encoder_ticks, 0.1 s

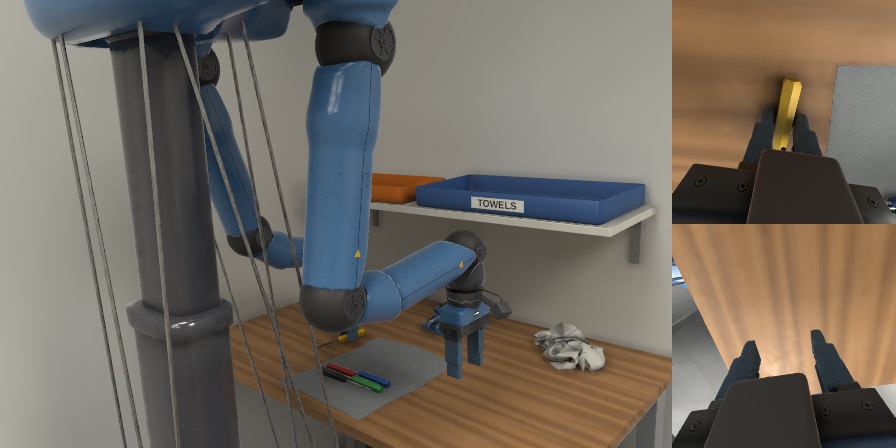R joints 3 -17 115 0 -98 -93, 330 -230 122, 0 0 -100, 100 0 0, 59. L joints 2 11 65 0 -77 -11, 487 228 15, 0 0 -100, -17 -99 0, 25. Torso joints 792. Camera -565 -805 623, 69 69 -20, 70 -71 -5
2087,1856,3354,2050,935,987,59,2068,2178,2789,2050,1175,1918,25,792

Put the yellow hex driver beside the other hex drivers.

2087,1856,3354,2050,935,987,59,2068,2178,2789,2050,1175,1918,0,792
